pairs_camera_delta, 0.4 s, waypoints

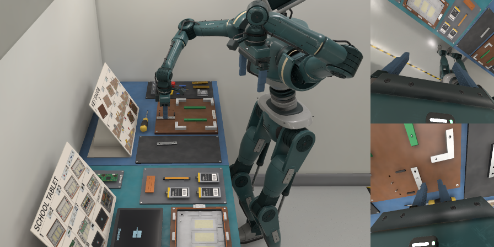R -95 -44 2052, 1 85 53, 2 53 -85, 27. L 205 -136 1322, 0 85 53, -35 -50 80, 110. Base. Camera 1109, 0 -85 -53

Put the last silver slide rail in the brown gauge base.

R: position x=+12 y=+95 z=-136 rotation rx=+0.3 ry=-4.0 rz=-2.2 | L: position x=+0 y=+1 z=+0 | base forward=+0 left=+0 turn_left=+0.0
